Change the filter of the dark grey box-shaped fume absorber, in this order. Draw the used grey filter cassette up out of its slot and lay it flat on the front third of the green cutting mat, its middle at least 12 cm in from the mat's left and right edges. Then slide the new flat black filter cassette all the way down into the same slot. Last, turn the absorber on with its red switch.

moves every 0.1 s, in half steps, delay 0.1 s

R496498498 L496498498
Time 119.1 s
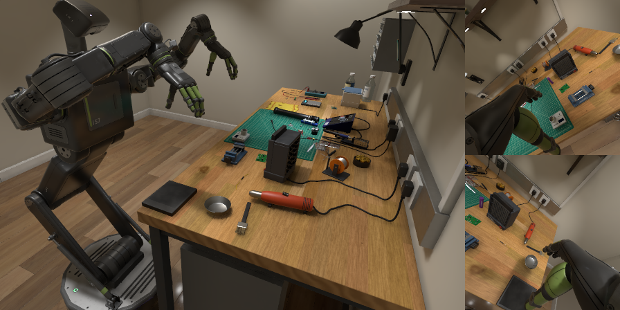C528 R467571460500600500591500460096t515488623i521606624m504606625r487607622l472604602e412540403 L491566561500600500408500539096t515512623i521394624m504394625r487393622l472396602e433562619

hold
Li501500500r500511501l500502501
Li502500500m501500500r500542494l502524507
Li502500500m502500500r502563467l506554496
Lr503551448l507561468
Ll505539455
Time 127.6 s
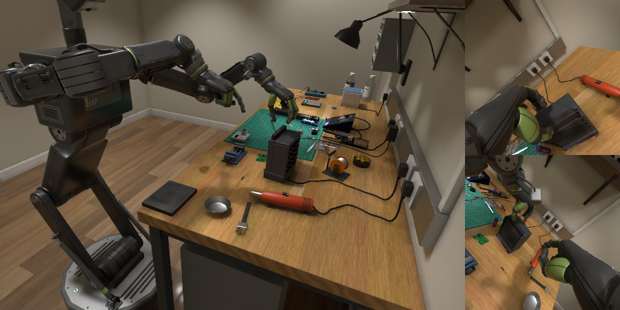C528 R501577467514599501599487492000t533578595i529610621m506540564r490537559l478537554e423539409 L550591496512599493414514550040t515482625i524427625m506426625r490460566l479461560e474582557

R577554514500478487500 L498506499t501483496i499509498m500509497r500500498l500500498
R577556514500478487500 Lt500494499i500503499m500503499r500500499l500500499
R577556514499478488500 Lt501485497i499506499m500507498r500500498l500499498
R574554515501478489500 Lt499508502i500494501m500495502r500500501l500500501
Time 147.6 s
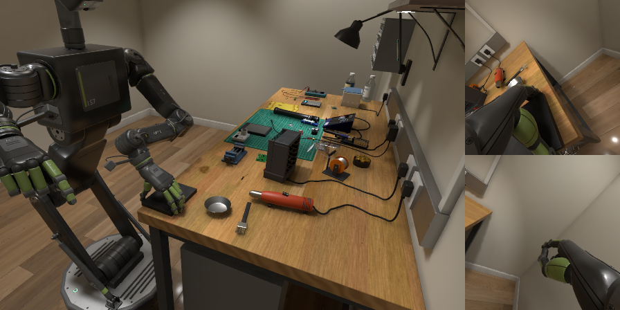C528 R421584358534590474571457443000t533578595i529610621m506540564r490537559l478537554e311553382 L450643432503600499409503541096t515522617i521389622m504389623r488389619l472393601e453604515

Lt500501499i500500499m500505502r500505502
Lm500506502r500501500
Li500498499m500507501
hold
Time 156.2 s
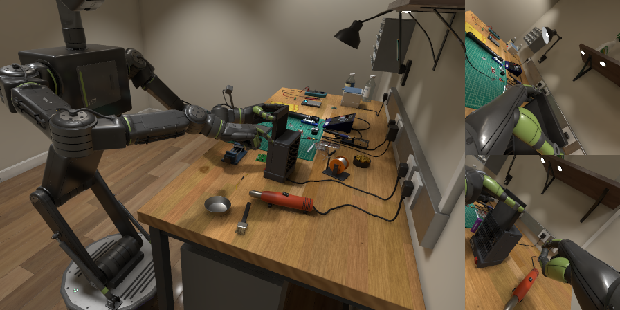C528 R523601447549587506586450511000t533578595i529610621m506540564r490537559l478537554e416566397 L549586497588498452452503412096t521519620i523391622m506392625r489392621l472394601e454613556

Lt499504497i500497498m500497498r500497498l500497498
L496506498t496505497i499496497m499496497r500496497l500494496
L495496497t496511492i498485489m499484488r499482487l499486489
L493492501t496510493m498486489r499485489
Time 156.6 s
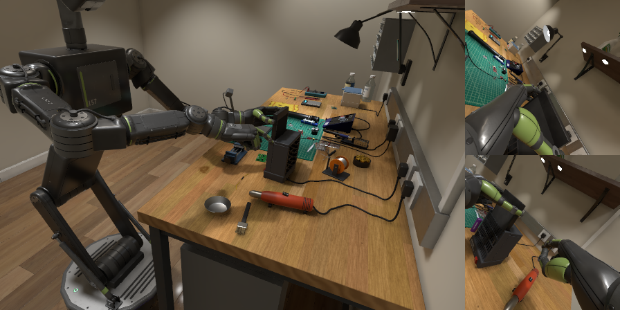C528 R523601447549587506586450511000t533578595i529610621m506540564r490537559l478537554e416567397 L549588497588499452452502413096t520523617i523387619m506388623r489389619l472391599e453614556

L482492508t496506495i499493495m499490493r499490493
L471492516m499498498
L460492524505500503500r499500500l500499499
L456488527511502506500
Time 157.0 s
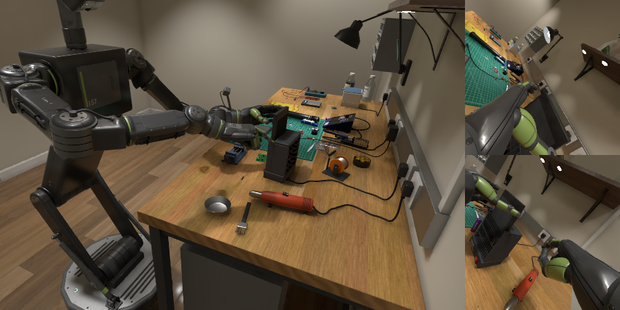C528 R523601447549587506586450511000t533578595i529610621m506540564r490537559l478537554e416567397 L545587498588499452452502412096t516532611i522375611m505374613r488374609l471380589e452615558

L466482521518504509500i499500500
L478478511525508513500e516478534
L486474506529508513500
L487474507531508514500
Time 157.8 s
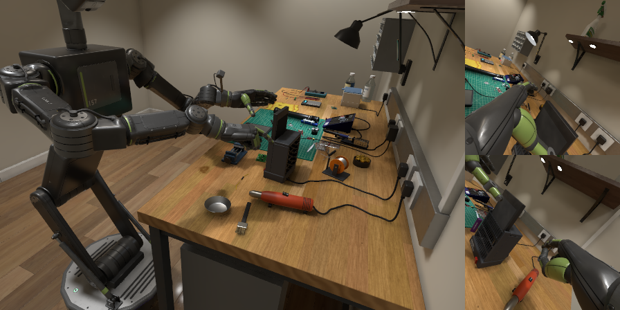C528 R523601448549587506586450511000t533578595i529610621m506540564r490537559l478537554e416567397 L536581505580533450442522422096t515532611i521376611m504375612r487374609l471379589e456607570

L488474505530508516500e527460510
L486474504530508516500
L488476505531508514500
L489478503528508515500
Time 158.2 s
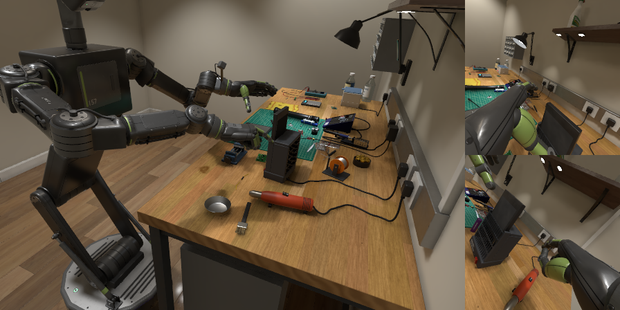C528 R523601448549587506586450511000t533578595i529610621m506540564r490537559l478537554e416566397 L534576506572553455434531431096t515532611i521376611m504375612r487374609l471379589e461599572

L492482502521506511500
L493488501512504507500
L496492500505502503500
L496496500502500501500
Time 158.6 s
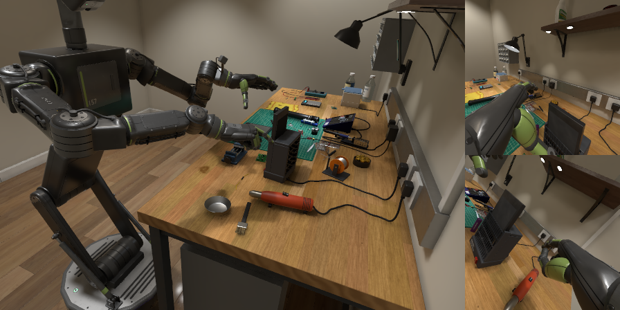C528 R523601447549587506586450511000t533578595i529610621m506540564r490537559l478537554e416567397 L532574507564567462428535440096t515532611i521376611m504375612r487374609l471379589e465593572

hold
hold
Lt500499501i500499500
L498496499t516489506i501496498m500498500
Lt548461507i503492495m500492500r499496499l499500500
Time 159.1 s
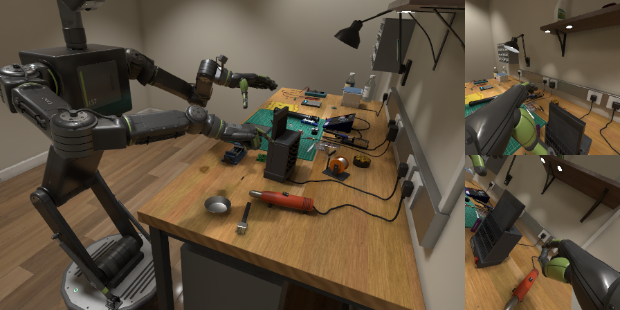C528 R523601448549587506586450511000t533578595i529610621m506540564r490537559l478537554e416567397 L532574507564567462428535440096t518530613i521374611m504374612r487374609l471379589e465593572

Lt564429493i504487491m500480496r498491496l496499499
Lt548406471i505486489m500477491r496485491l493498498
Lt504405458i503490491m500485493r496486490l492499497
Lt478432466i502495494l493498496
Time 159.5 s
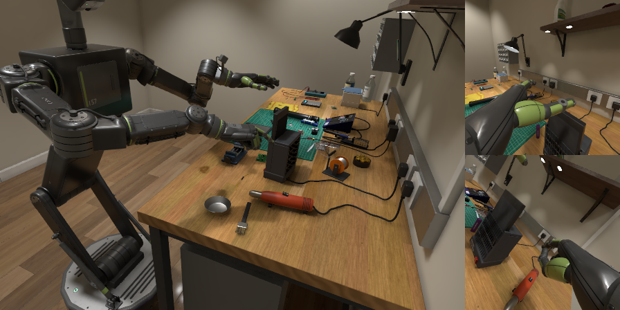C528 R523601448549587506586450511000t533578595i529610621m506540564r490537559l478537554e416567397 L532573507564567462428535440064t585433592i526359599m504350605r484359601l464378587e465593572

Lt475463481i500498498m500497498r499498499l496499499
Lt486490497i497506507m500506505r500502503l498500499
Lt492512511i491536526m499541521r501523516l500509507
Lt487529515i490569530m500589508r504575515l506543518
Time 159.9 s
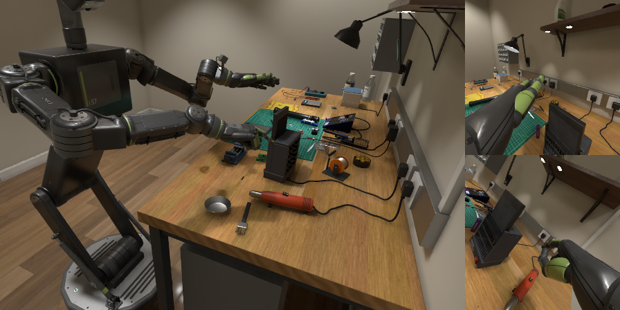C528 R523601448549587506586450511000t533578595i529610621m506540564r490537559l478537554e416567397 L532573507564567462428535440022t559401578i523367608m504361614r483362604l461381589e465593572

Lt476541509i495581518m502594470r506597478l514575498
Lt469543496i499557503m503562453r506573452l516570467
Lt477529492i502534495r503529454l504539458
Lt486517494i500511497l505509475
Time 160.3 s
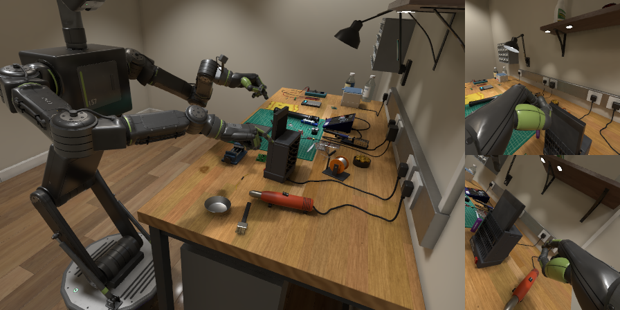C528 R523601447549587506586450511000t533578595i529610621m506540564r490537559l478537554e416567397 L532573507564567462428535440000t528448583i517447626m506455580r490460573l475462569e465593572

Lt494506498m500501494r500500494l503500493
L499498497t498502499i500501500r500500498l502499496
L509498491t498502499i500502500
L524496481i500501500
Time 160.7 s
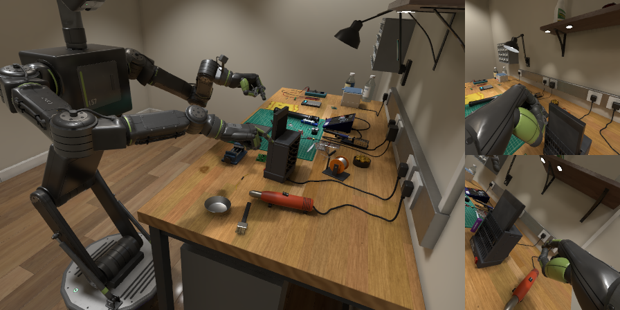C528 R523601448549587506586450511000t533578595i529610621m506540564r490537559l478537554e416567397 L533574507564567462428535440000t522454581i517451625m506456575r490460567l478461561e465593572

L547494466
L562498456e522484451
L554514463
L537530474
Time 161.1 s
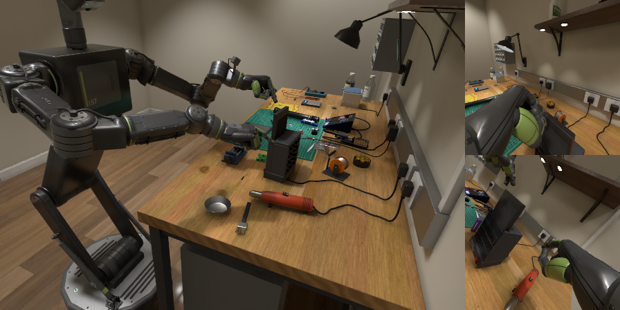C528 R523601447549587506586450511000t533578595i529610621m506540564r490537559l478537554e416567397 L545575499564567462428535441000t521456580i517452625m506456575r490460567l478461560e469591563

L516538488
L502542496
L497548501
L500560500
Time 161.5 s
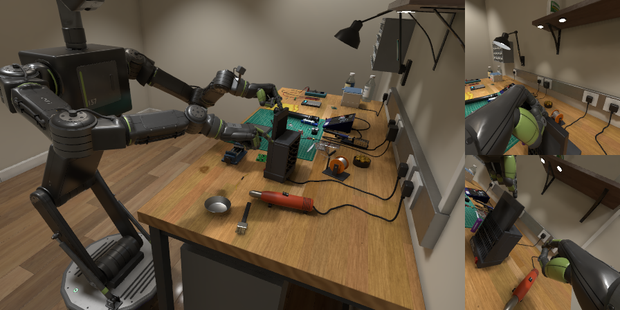C528 R522600448549587506586450511000t533578595i529610621m506540564r490537559l478537554e416566397 L547581497565566461428536440000t521456580i517450625m506456575r490460567l478461560e468594562

R503500499 L502564501i500502499e486520509
L502566501i500503499e486518509
L499564502e487520507
L497562501i500503499e486520504
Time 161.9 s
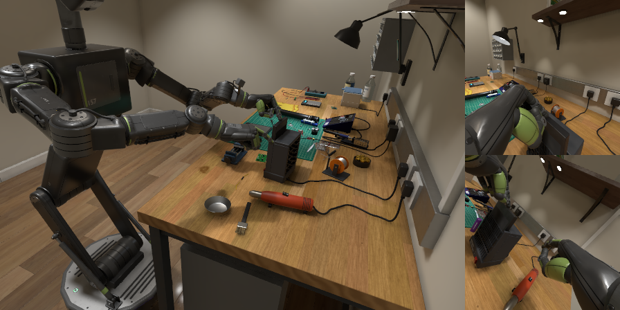C528 R523601447549587506586450511000t533578595i529610621m506540564r490537559l478537554e416566397 L548591497565566461428536441000t521456580i517451625m506456575r490460567l478461560e465598563

L499556502
L499548502
L497534501
hold
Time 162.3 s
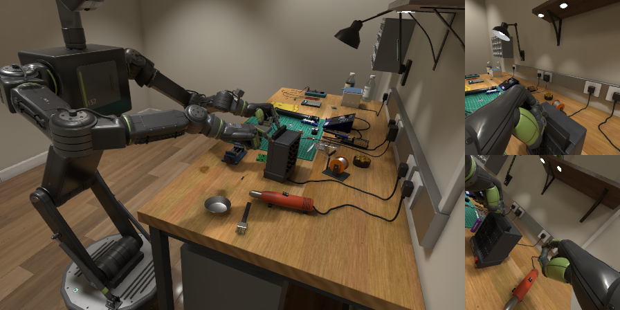C528 R523600447549587506586450511000t533578595i529610621m506540564r490537559l478537554e416566397 L548598497565565461428537441000t521456580i517452625m506456575r490460567l478461560e463601564

L498524504
hold
Li500504499
hold
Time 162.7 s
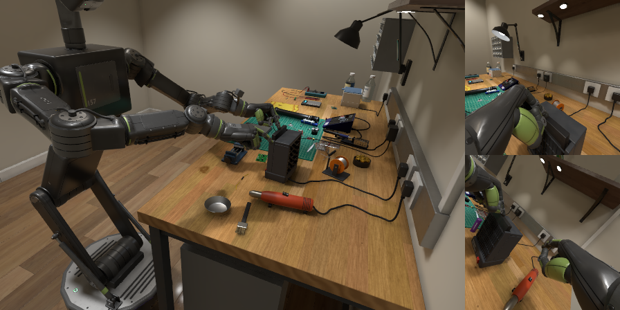C528 R523601447549587506586450511000t533578595i529610621m506540564r490537559l478537554e416566397 L547598497565565461428537441000t521456580i517451625m506456575r490460567l478461560e462601564

hold
hold
L498510504
L497492501i499501499
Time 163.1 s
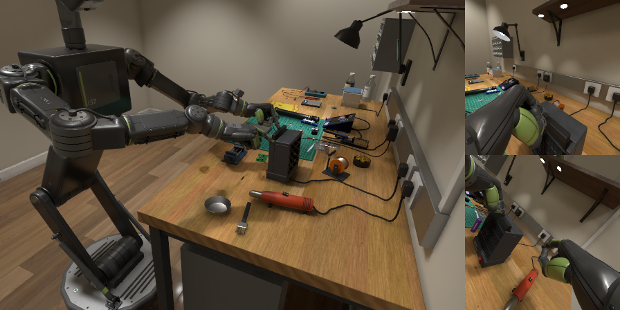C528 R523601447549587506586450511000t533578595i529610621m506540564r490537559l478537554e416566397 L547598497565566462428536441000t521456580i517453624m506456575r490460567l478461560e463601564

L497468501
L489446503i499500500
L460458515502496501500i500499500e506488510
L430486524506492501500e491504520
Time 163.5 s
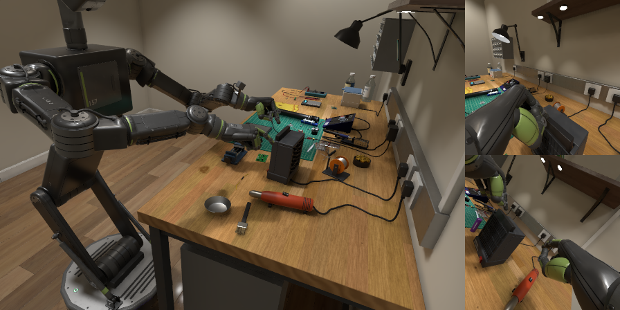C528 R523601447549587506586450511000t533578595i529610621m506540564r490537559l478537554e416566397 L545591498564567463428535440000t521456580i518455624m506456575r490460567l478461560e464598565

L421520524509488500500i500498501e481520519
R496498503 L430546517508486502500i500498501e476528510
R497494514500498504500 L455572499508486502500e477534492
R499486531498494508500 L480590482508488502500i499498501e479536475
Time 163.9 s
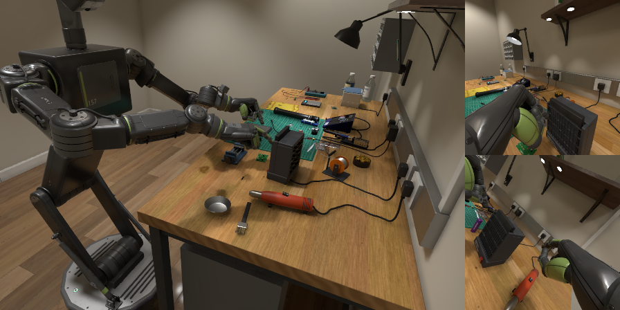C528 R522600449548587506587451511000t533578595i529610621m506540564r490537559l478537554e417566398 L531600502567570473434538436000t521456580i518453624m506456575r490460567l478461560e459604567

R498474558497492514500 L493600476506488501500e479536466
R495468581496488520500 L495598475506488501500e480532462
R494462596495486522500e543450564 L494594477506490501500e481528458
R499468595495486522500 L493586478506490501500e483526459
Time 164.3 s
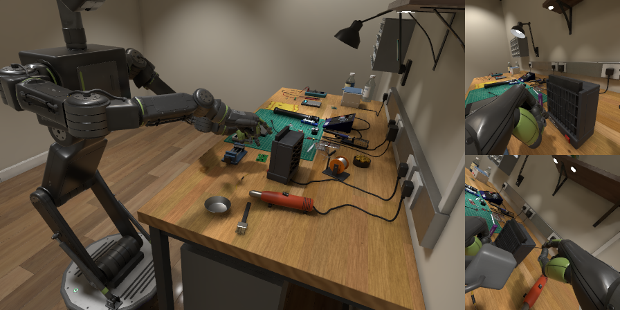C528 R522594465535593507591464520000t533578595i529610621m506540564r490537559l478537554e424555407 L530622497568571482439541432000t521456580i517453624m506456575r490460567l478461560e455611559

R524492579496490516500 L493564483504492500500e488518467
R546518554497494510500 L495540488504496500500
R539534528 L498518495502498501500
R523538508
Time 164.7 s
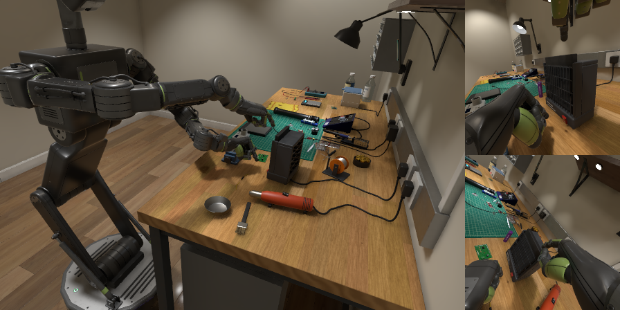C528 R530597478526596507593473526000t533578595i529610621m506540564r490537559l478537554e432555424 L530632495568572487442543431000t521456580i517453624m506456575r490460567l478461560e453614555

R508536498 L496496498
R499536497
R496532498
R495534497
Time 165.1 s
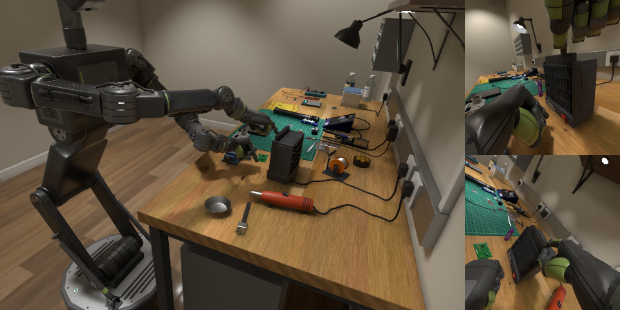C528 R531603478528596507592471526000t533578595i529613620m506540564r490537559l478537554e432558426 L529632494568572487442543431000t521456580i517453624m506456575r490460567l478461560e453614554

R498532499
R501526498i500494502
Ri500493503
hold
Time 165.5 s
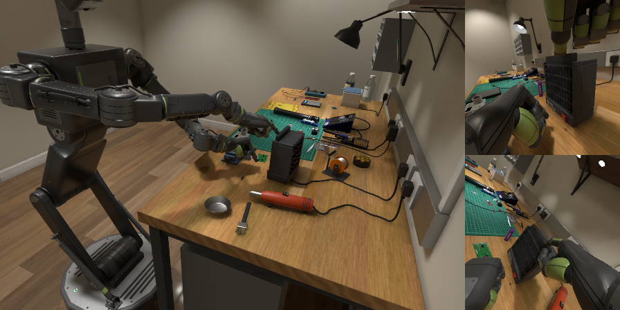C528 R531605478530595509591468526000t533578595i530619617m506540564r490537559l478537554e432560425 L529632495568572487442543431000t521456580i517453624m506456575r490460567l478461560e453614554

Ri499489505
Ri499487506
Ri499486507
R494514499i498483507
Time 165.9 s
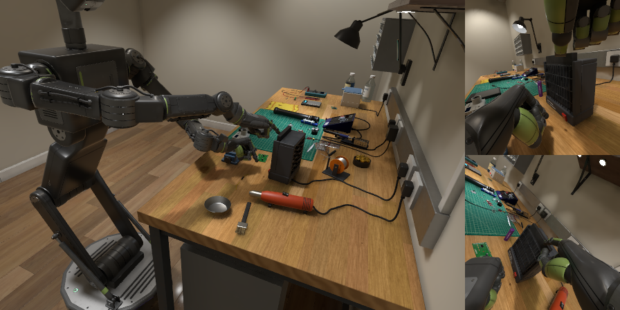C528 R532605478530595509592469525000t533578595i530622616m506540564r490537559l478537554e432561426 L529632495568572487442543431000t521456580i517453624m506456575r490460567l478461560e453614554

Ri498481508
Ri498480508
Ri498479508
Ri497477508
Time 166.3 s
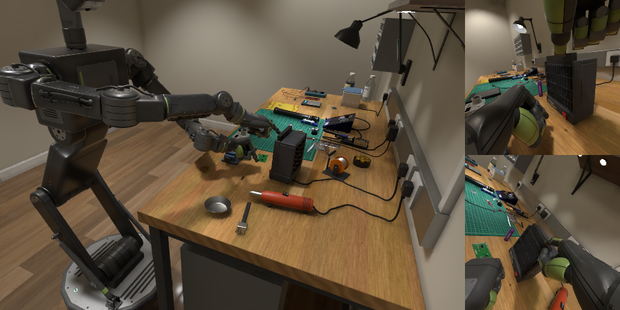C528 R532605479530595509592469525000t533578595i530621616m506540564r490537559l478537554e432560426 L529632495568572487442543431000t521456580i517453624m506456575r490460567l478461560e453614554

Ri497476509
Ri497474508
Ri500503499
R494490499i501510497
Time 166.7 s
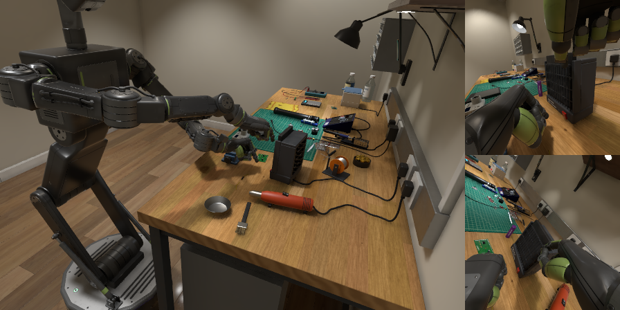C528 R531608478527596507593472525000t533578595i527597625m506540564r490537559l478537554e432561426 L530632494568572487442543431000t521456580i517453624m506456575r490460567l478461560e453614554

R494478499i501512497
R496464498i501507498
R500450496
R512450486502504496500
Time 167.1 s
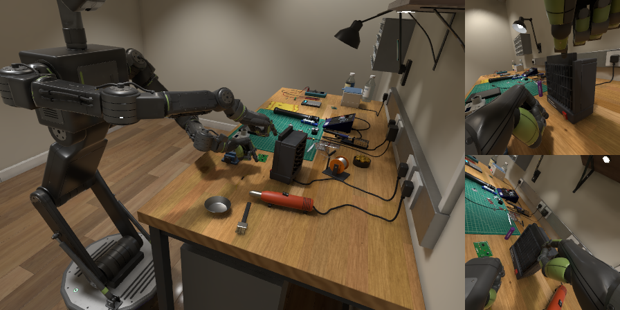C528 R531601478527596507593472525000t533578595i529609622m506540564r490537559l478537554e432557426 L529632495568572487442543431000t521456580i517453624m506456575r490460567l478461560e453614555

R536470467503512490500
R547498459504514488500
R531530471502510492500
R511544488501504494500
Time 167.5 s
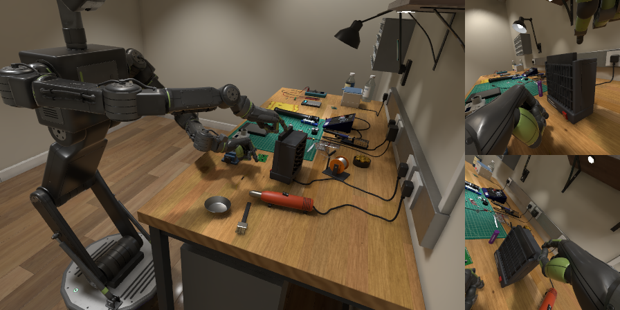C528 R540600471533594506592466517000t533578595i529610621m506540564r490537559l478537554e433559430 L529632495568572487442543431000t521456580i517453624m506456575r490460567l478461560e453614554

R500542496
R496532498
R496530500
R496528500
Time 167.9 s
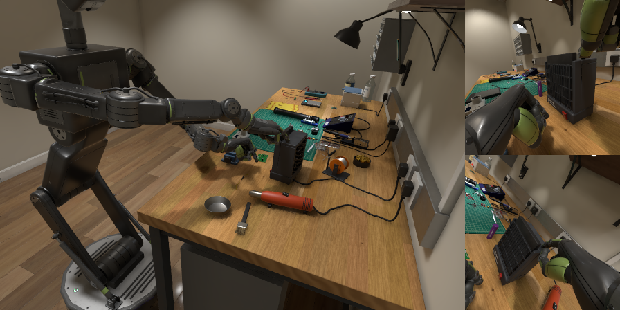C528 R541607471535593507592465517000t533578595i529610621m506540564r490537559l478537554e433562430 L529632495568572487442543431000t521456580i517453624m506456575r490460567l478461560e453614554

R494532499
R496534500
Ri500496502
hold
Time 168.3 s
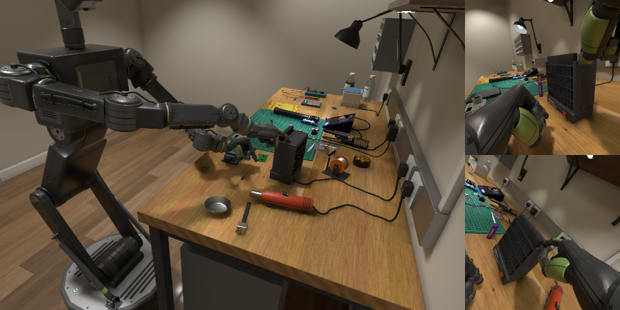C528 R540610470538592508591461517000t533578595i529619617m506540564r490537559l478537554e433565430 L529632494568572487442543431000t521456580i517453624m506456575r490460567l478461560e453614554

R496522503i501491504
Ri501489505
R494520503i501487506
Ri501485507 L505504498
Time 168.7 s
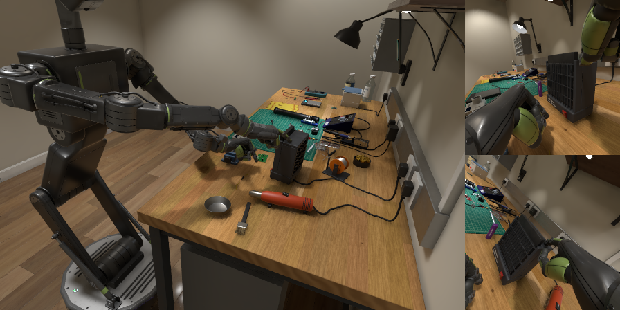C528 R541610470539592508590460517000t533578595i528620616m506540564r490537559l478537554e433566430 L529632494568572487442543431000t521456580i517453624m506456575r490460567l478461560e453614554

Ri501484507 L516510495
Ri501483507 L528518490
L534522487
Ri500483507 L535520485
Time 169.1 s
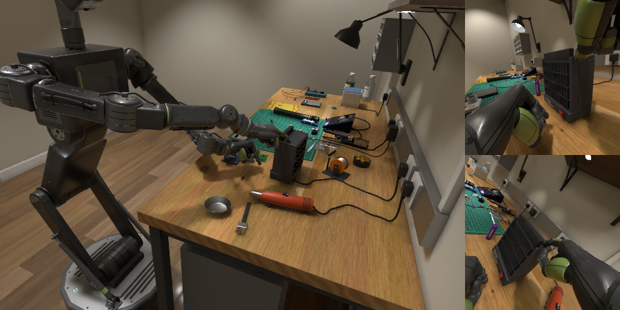C528 R541610470539592509590460517000t533578595i530617618m506540564r490537559l478537554e433566430 L534636492568572487442543431000t521456580i517453624m506456575r490460567l478461560e454613550

Ri500482507 L532516487
Ri499480507 L526510489
Ri498478507 L521502491
Ri498477507 L518498492500498500500
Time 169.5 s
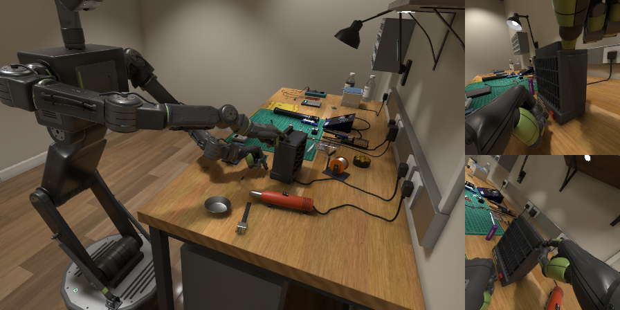C528 R541609470540591509590459517000t533578595i531615619m506540564r490537559l478537554e433565430 L540638490568572487442543431000t521456580i517453624m506456575r490460567l478461560e455612545

Ri497476507 L516496491
R493526501i497477507 L514496491
Ri497476507 L515494490
Ri498475507 L510498494
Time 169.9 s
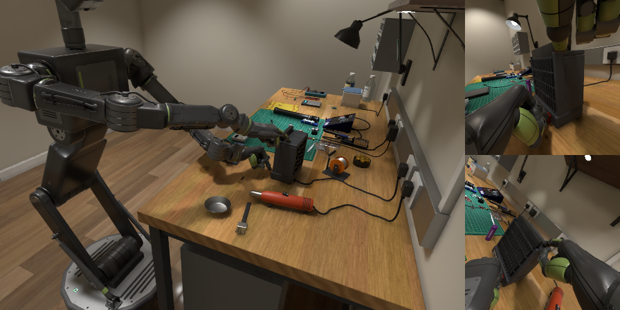C528 R541609471539591509590460517000t533578595i529615619m506540564r490537559l478537554e433565430 L542638489568572488443543430000t521456580i518455624m506456575r490460567l478461560e456611543

R493526501i498474507 L508498493
Ri499473507
Ri499472507
Ri499471507 Li499496501
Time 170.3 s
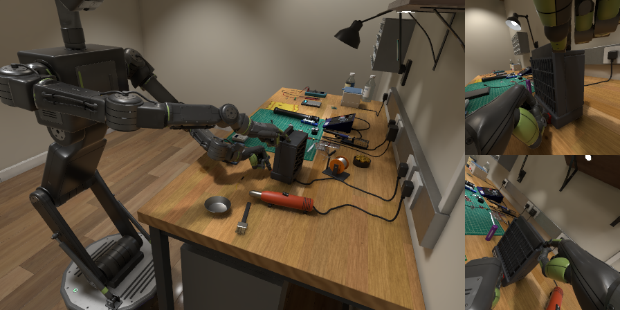C528 R541609471539592508590460516000t533578595i529614620m506540564r490537559l478537554e433565431 L542638489568572488443543430000t521456580i518455624m506456575r490460567l478461560e456611542

Ri498471507
Ri498470507
Ri498469507 Li499495502
Ri498468507
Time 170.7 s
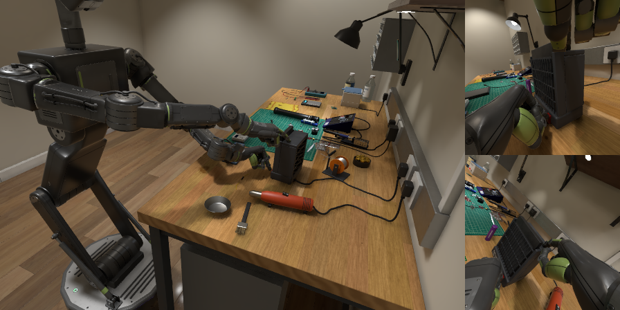C528 R541609471539592508590460516000t533578595i529614620m506540564r490537559l478537554e433565431 L542638489568572488443543430000t521456580i518455623m506456575r490460567l478461560e456611542

L506496494
Ri498467506 L496492500i499494502
R490526497i498467506 L482488508i499493502e500502525
R490514497i498467506 L468488521i500498500
